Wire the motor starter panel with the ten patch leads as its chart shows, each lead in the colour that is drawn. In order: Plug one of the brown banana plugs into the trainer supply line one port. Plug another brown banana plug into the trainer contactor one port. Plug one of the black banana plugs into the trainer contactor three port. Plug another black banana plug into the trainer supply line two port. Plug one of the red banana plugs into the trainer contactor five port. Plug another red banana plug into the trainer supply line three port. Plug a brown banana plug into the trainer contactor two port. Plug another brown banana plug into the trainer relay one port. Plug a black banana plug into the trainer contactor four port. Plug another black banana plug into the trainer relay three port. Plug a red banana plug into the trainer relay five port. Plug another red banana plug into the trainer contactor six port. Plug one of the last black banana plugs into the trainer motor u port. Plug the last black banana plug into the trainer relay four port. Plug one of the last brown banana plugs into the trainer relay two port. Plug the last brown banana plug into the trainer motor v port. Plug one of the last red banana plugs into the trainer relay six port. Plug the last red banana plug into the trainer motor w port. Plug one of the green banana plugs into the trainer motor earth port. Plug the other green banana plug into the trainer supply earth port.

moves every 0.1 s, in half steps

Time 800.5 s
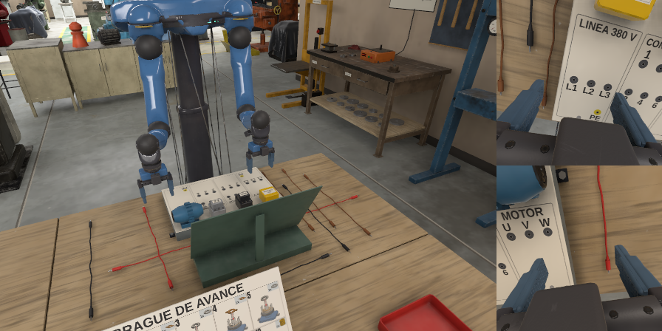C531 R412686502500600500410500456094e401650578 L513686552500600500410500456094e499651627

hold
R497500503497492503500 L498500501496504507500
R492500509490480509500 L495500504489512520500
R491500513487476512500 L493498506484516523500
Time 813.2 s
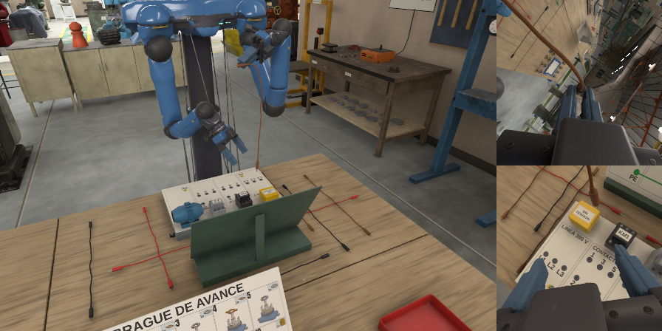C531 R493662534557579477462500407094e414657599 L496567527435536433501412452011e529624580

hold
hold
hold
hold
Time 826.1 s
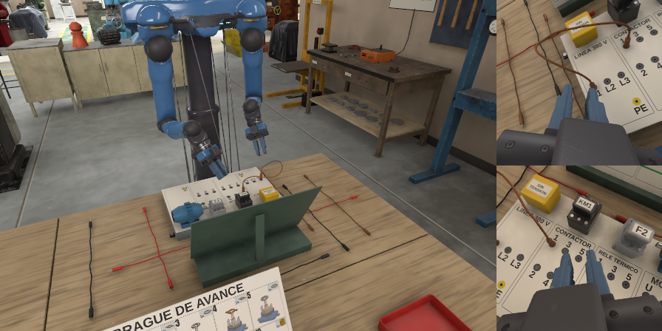C531 R475679526553574459451488414021e402657615 L516675564519570432408537513021e510650682

R498498501
hold
R501500502 L500500500
hold
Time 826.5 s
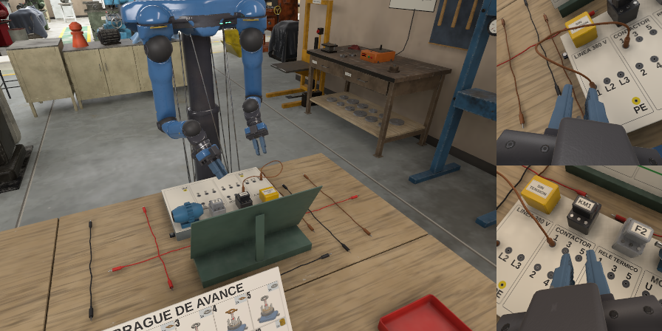C531 R475679526553574459450488414021e402657615 L515675564519570431408537513021e510651682

hold
R501500498 L501502498
R502500499
hold
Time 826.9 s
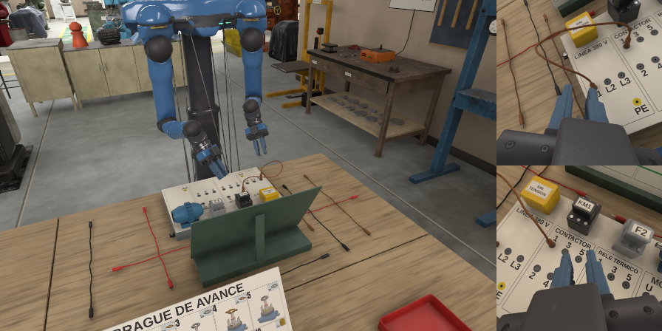C531 R475679526553574459450488414021e402657615 L516675564519570432408537513021e509651682

L500498500
hold
B500498502
B500492509
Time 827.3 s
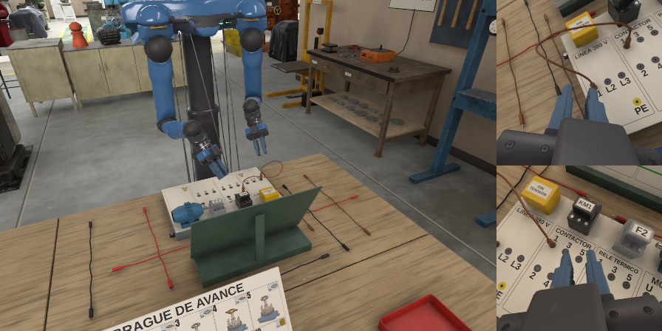C531 R475679526553574459451488414021e402657615 L516675564519570432408537512021e509651682

B500482519
B501472530
B501463539
B501456546
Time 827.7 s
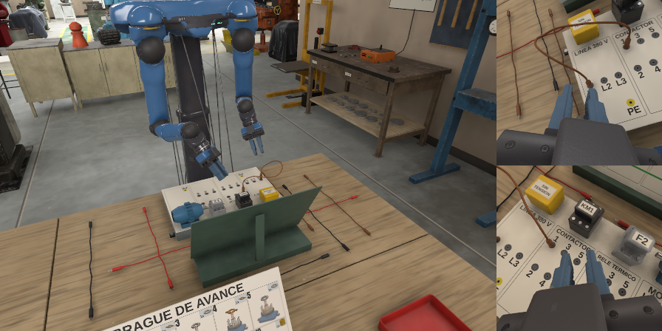C531 R475679524557574465460488409021e394657606 L512675566526570434407537503021e495651682

B502451551
B503450554
B502450554
B502453552
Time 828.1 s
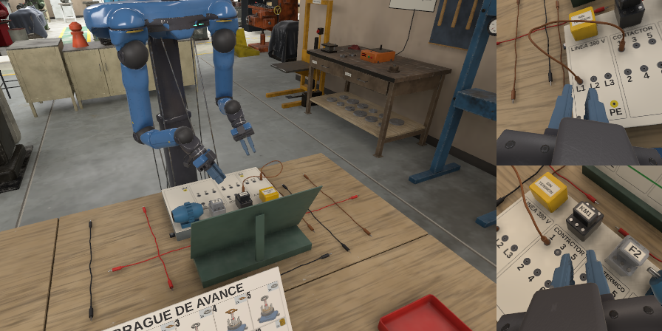C531 R474679519562574475475488404021e381657587 L503675566537570439408537487021e469651679

B502457547
B501464539
B500472530
B501482520
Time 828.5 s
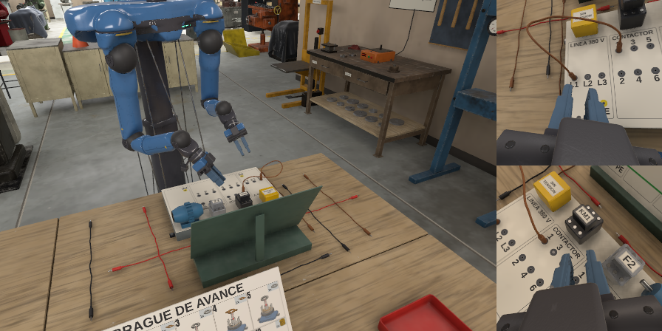C531 R474679515565574482486488402021e374657571 L498675566543570444410537477021e449651674

B500492509
hold
hold
hold
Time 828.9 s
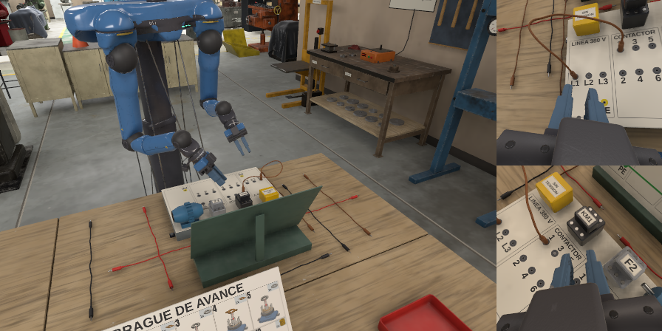C531 R476679516565574482487488402021e374657570 L499675567544570444410537476021e447651673

hold
hold
hold
hold
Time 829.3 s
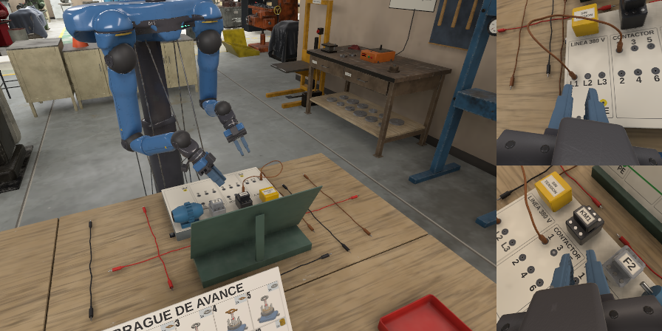C531 R475679515565574483487488402021e374657570 L498675566544570444410537476021e447651673

hold
hold
R493492481508514491515 L508488483504510505540
R483484461516530485500 L517476460506520513540
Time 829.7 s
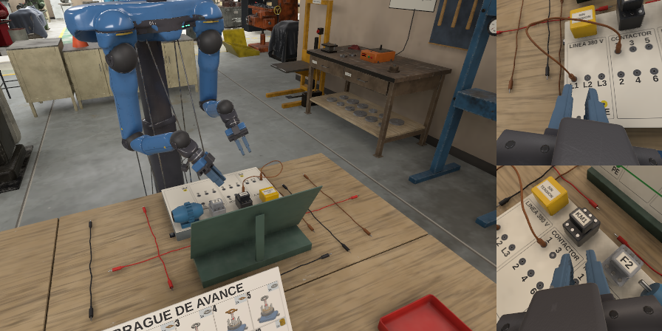C531 R474678513567572481479493402021e373657570 L500673564538573443408534482021e447652670

R474482447523542479500 L525466441507530519540
R471480437526548476500 L531462433507542523540
R469478436528550473500 L535464436505552526540
R467480437528550473500 L537470441505554526540
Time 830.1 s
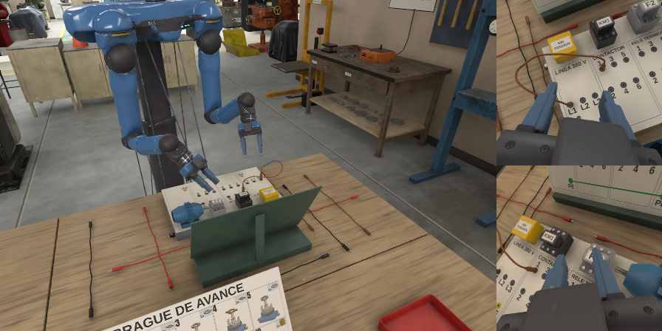C531 R467674499570564469447520418036e373656573 L506665549505579439403518516066e456658643

R464482440527548471500 L536478452505550526535
R461484438529548471500 L531484462505546524500
R457488438529548471500 L521488471503536518500
R454490436529548471500 L513492480501524512500
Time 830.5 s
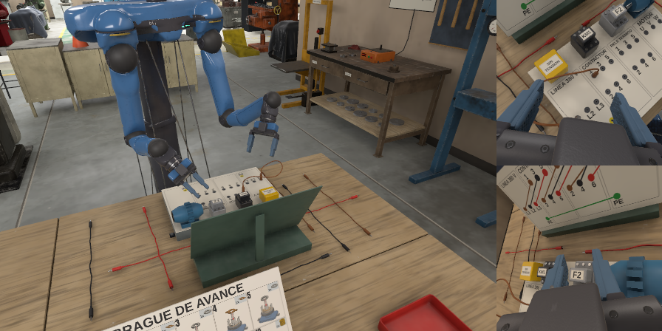C531 R458671485570556457429549449036e374656576 L513662541473579445411502546094e476654623

R453494437531548470500 L505496490500512506500
R453496437530548468500 L501498498
R451500437530546468500 L500500500500500500500
R449504438530546468500
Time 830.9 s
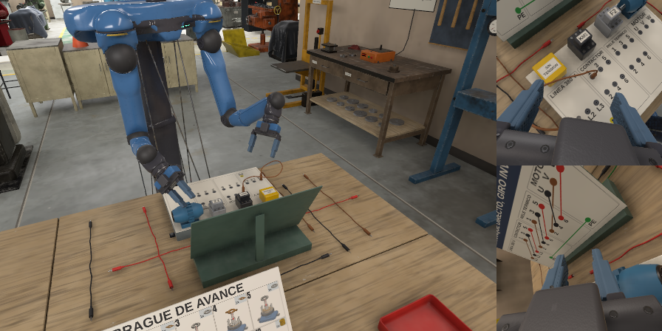C531 R447670471566552445434574490036e377657575 L513662541470579446413500549094e479653621

R447512438530544468500
R446514436530544468500
R444516437532544468500
R443520439532544468500
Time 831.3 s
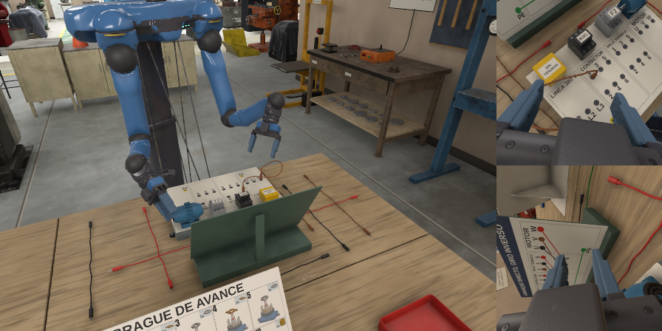C531 R435674457559550437458586530036e381657571 L513662540470579446413500549094e479653621

R442522438532544466500
R443524439532542466500
R439526441532542466500
R437528441531542464500
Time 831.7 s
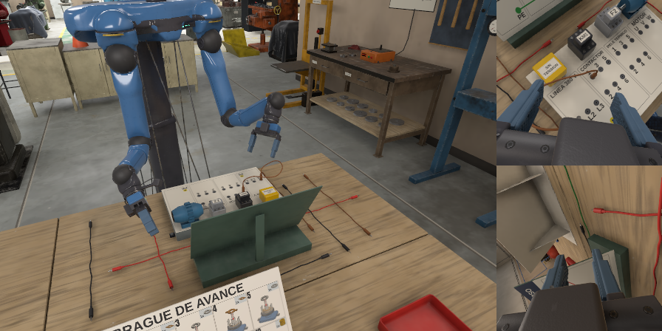C531 R422679443551552431497581559036e383658564 L513662541470579446413500549094e479653621

R437528441531542464500
R436528444531544464500
R434528446529544464500
R432526447529542464500
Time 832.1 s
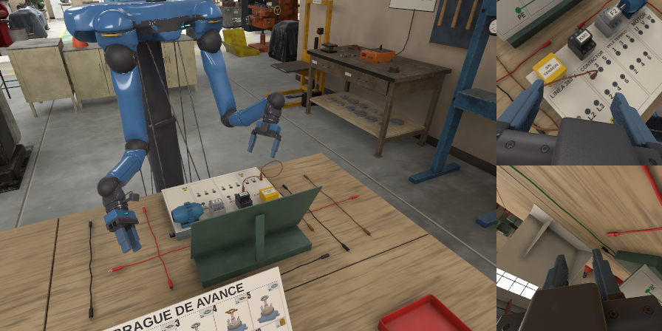C531 R407686431543555428539560570036e383657554 L513662541470579446413500549094e479653621

R429526448529542463500
R429526450526544461500
R428528452527544463500
R428528454527542463500
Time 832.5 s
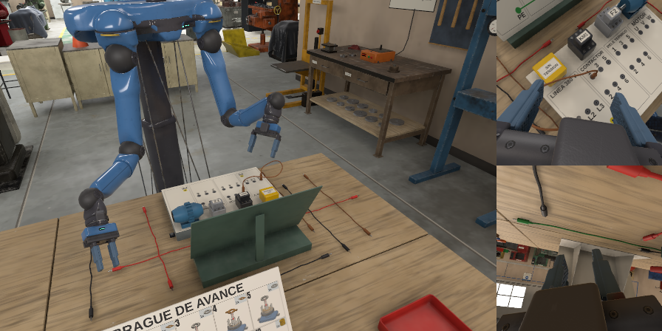C531 R391692419536558427575528560036e381655543 L513662541470579446413500549094e479653621

R432526459523540464500
R439526463520536469500
R456528469516528477500
R471526477510520485500
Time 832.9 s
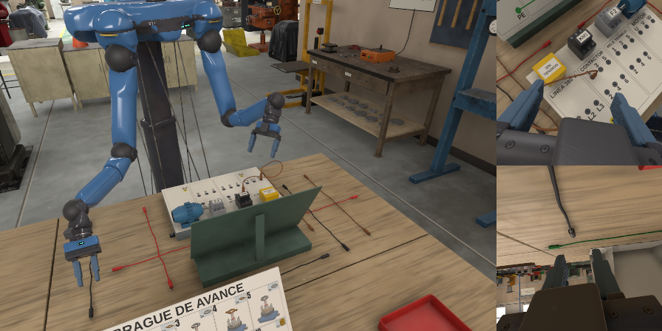C531 R379699411532561428591502542036e377652532 L513662540470579446413500549094e479653621

R484516488504510493500
hold
hold
hold
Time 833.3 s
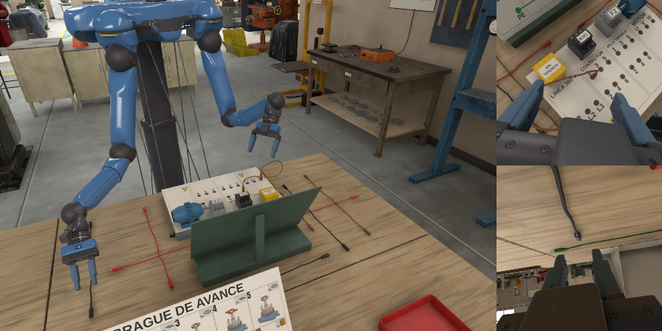C531 R378700410531561427592500539036e376651530 L513662541470579446413500549094e479653621

hold
hold
L498498501
hold
R500498500 L499498502
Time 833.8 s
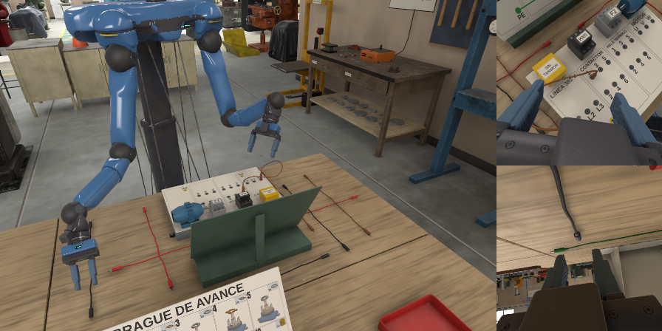C531 R378700410531561427592500540036e376651530 L513662541470579446413500549094e479653621

hold
hold
hold
R504506491502500499500
R507516479
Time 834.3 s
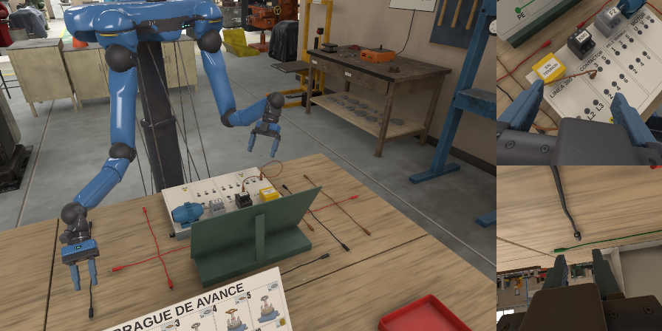C531 R378700410531562428592500540036e376651529 L513662541470579446413500549094e479653621

R511526468
R517532460
R517530460
R516526462
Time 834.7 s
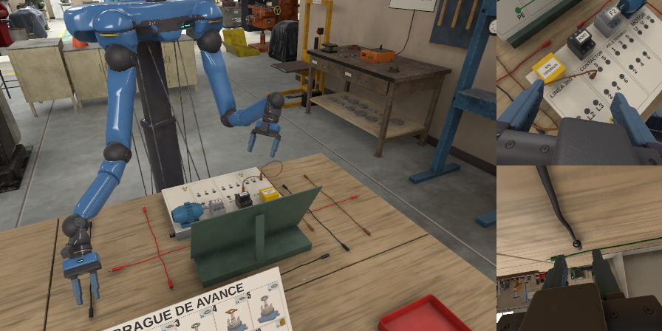C531 R382707401532562428592500540036e376646519 L513662541470579446413500549094e479653621

R511518472
R506510484501502502500
R503508495
R502506499500500500500
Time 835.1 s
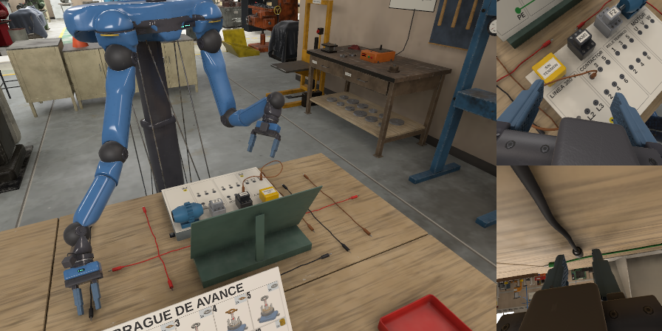C531 R383710397530562428592500539036e376642512 L513662541470579446413500549094e479653621

R500506500
hold
R500502500
hold
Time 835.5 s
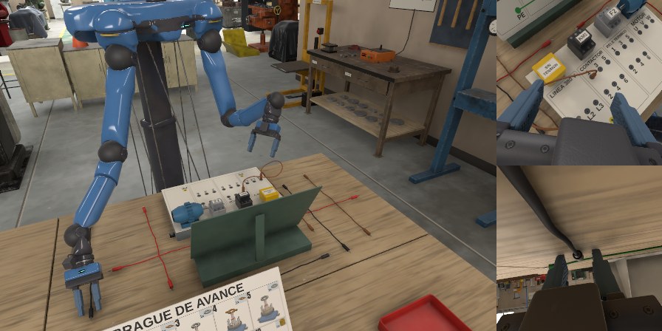C531 R384711397531562428592500539036e376641511 L513662541470579446413500549094e479653621

hold
R499500502500500500465
hold
hold
hold
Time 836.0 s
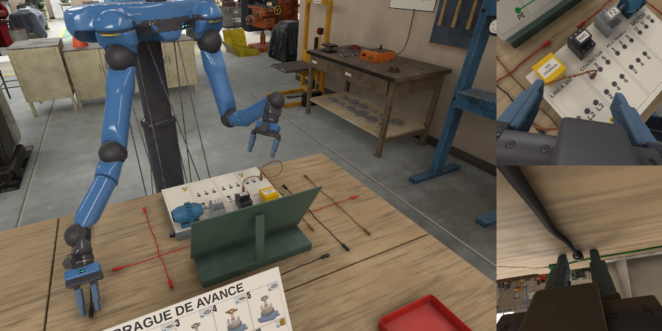C531 R384711397531562428592500539023e376641511 L513662541470579446413500549094e479653621

hold
hold
hold
R500496500
R501482502500498500500
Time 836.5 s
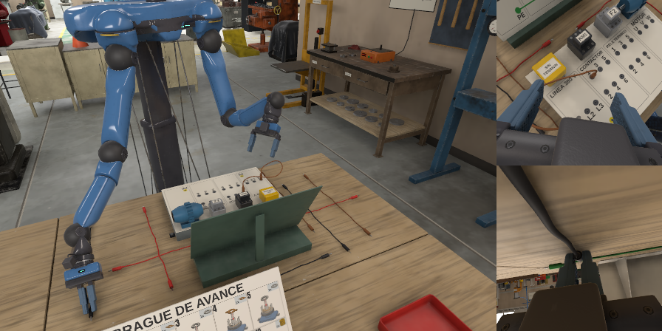C531 R383711397531562428592500539011e376641512 L513662541470579446413500549094e479653621

R501468504
R513464501501492510500
R534464494500484521500
R570468498497476524500 L500500500
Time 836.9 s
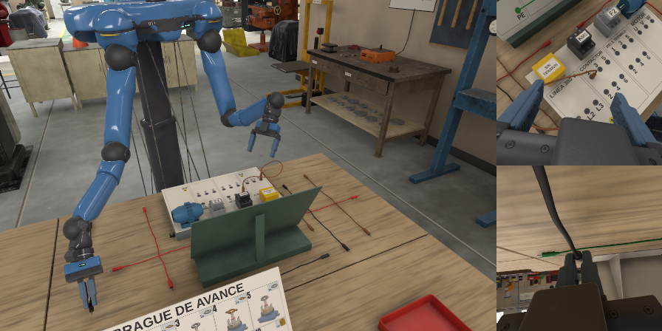C531 R387704397530565430589507545011e378643514 L513662541470579446413500549094e479653621

R605472511492468521500
R616468527489468514500
R612458541490468507500
R603450553488470503500
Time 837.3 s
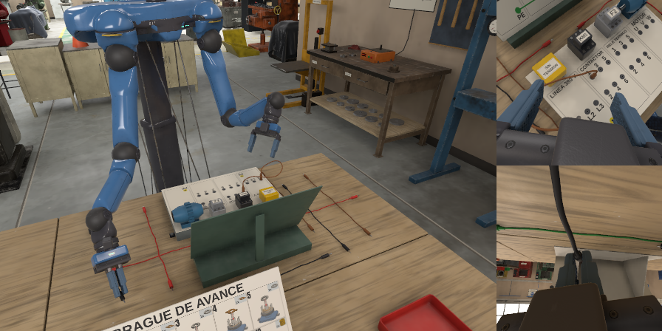C531 R411696402539564434574521564011e385647520 L513662541470579446413500549094e479653621

R596444560488472501500
R590442566490472501500
R585440569490472501500
R581436572489472499500
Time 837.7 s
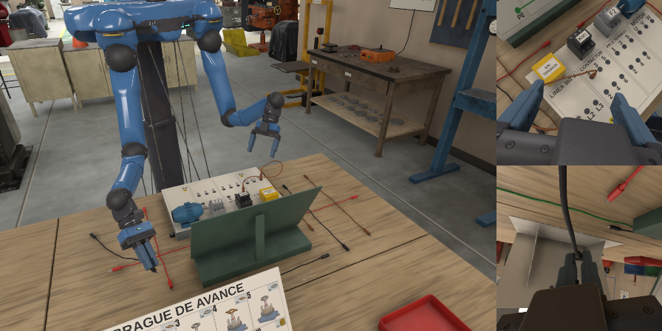C531 R431683417551560438559529576011e388652532 L513662541470579446413500549094e479653621

R579432573489472499500
R576430576490472501500
R572430577490472501500
R570428576490472501500
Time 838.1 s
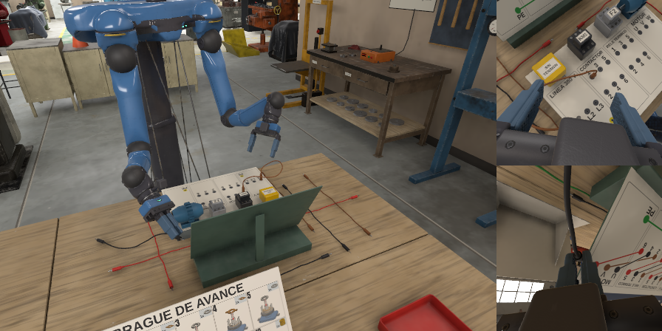C531 R448668434563555445542536584011e390654540 L513662541470579446413500549094e479653621

R568426576488472501500
R566426577488472501500
R564424577486472502500
R565422579486472502500
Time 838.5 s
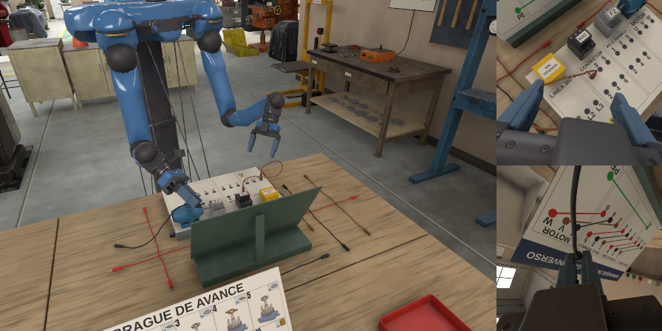C531 R463652451572552454523545586011e391655544 L513662541470579446413500549094e479653621

R563422580486472502500
R561422580484470503500
R561422580484470503500
R559422581484472503500
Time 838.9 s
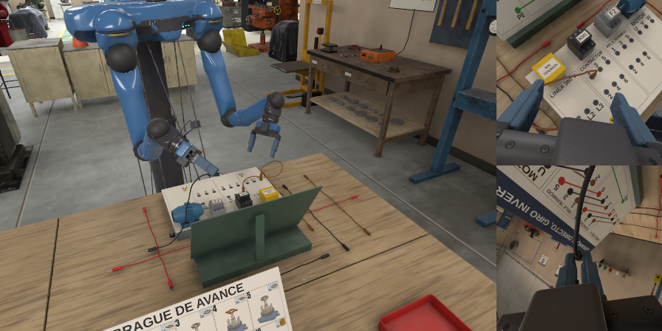C531 R477635469580549464504556583011e396655543 L513662541470579446413500549094e479653621

R559422581484472503500
R559420581482470501500
R556420579482472501500
R552418581482472501500
